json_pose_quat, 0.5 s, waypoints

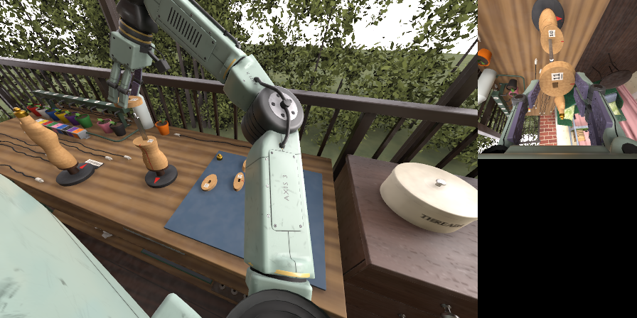R 459 553 337, -28 42 -87, -91 -41 9, 56. Base. Camera 228 45 505, 64 40 -66, 53 -85 0
{"arm": {"position": [0.459, 0.553, 0.337], "rotation": [0.101, -0.805, 0.534, 0.239], "gripper": 0.056}, "base": [0.000, 0.000, 0.000]}

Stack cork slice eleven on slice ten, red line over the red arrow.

{"arm": {"position": [0.460, 0.557, 0.263], "rotation": [0.104, -0.803, 0.537, 0.237], "gripper": 0.050}}
